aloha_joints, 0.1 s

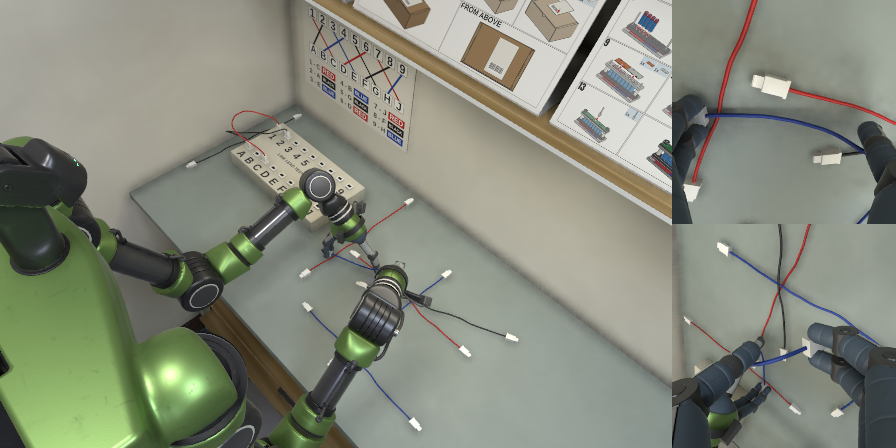R joints -6 5 126 25 -65 160, 583 -100 130, 44 25 -87, -75 -43 -50, 38, tips 0 -28 145, 12 27 147, -12 27 147. L joints -5 25 88 42 -90 122, 632 85 23, 4 -11 -99, 31 -94 12, 124, tips 0 70 146, 12 -71 145, -12 -69 146. Torso joints 520. Base. Camera 4 -576 1218, 43 49 -76, 75 -66 0
[-0.083, 0.434, 1.537, 0.734, -1.573, 2.127, 0.98, 0.000, 0.070, 0.146, 0.012, -0.071, 0.145, -0.012, -0.069, 0.146, -0.101, 0.089, 2.199, 0.438, -1.135, 2.792, 0.30, 0.000, -0.028, 0.145, 0.012, 0.027, 0.147, -0.012, 0.027, 0.147, 0.520, 0.000, 0.000, 0.000]

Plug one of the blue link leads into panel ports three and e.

[-0.072, 0.411, 1.505, 0.764, -1.531, 2.089, 0.96, 0.000, 0.070, 0.146, 0.012, -0.067, 0.147, -0.012, -0.069, 0.147, -0.102, 0.095, 2.194, 0.436, -1.136, 2.794, 0.30, 0.000, -0.028, 0.146, 0.012, 0.027, 0.147, -0.012, 0.026, 0.146, 0.519, 0.000, 0.000, 0.000]
